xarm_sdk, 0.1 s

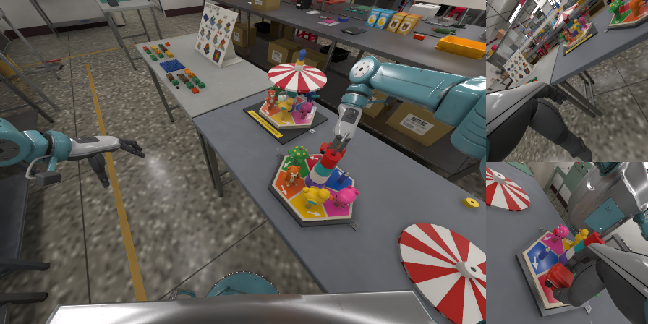R 519 -312 88, 0 0 -100, -84 54 0, 34, tips 15 22 124, 21 71 125, 4 71 125. L 452 331 108, 0 0 -100, -87 50 0, 96, tips 15 12 123, 21 -106 124, 4 -106 125. Base. Camera 170 -2 487, 61 -2 -79, -3 -100 0
right.set_servo_cartesian([518.8, -312.1, 88.5, -179.9, 0.0, -122.8])
right.set_gripper_position(302)
right.move_thumb(15.1, 21.9, 124.0)
right.move_index(21.4, 70.8, 125.2)
right.move_middle(4.4, 71.2, 125.1)
left.set_servo_cartesian([452.5, 330.5, 107.7, -179.8, -0.2, -119.8])
left.set_gripper_position(850)
left.move_thumb(15.2, 12.0, 123.1)
left.move_index(21.2, -105.7, 124.2)
left.move_middle(4.1, -106.2, 125.3)
base.move(0.0, 0.0, 0.0)

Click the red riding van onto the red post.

right.set_servo_cartesian([514.5, -291.9, 89.5, -179.9, 0.0, -118.3])
right.set_gripper_position(174)
right.move_thumb(17.2, 49.8, 116.0)
right.move_index(20.0, 52.4, 120.0)
right.move_middle(4.8, 60.5, 121.8)
left.set_servo_cartesian([452.5, 330.5, 107.8, -179.8, -0.2, -119.8])
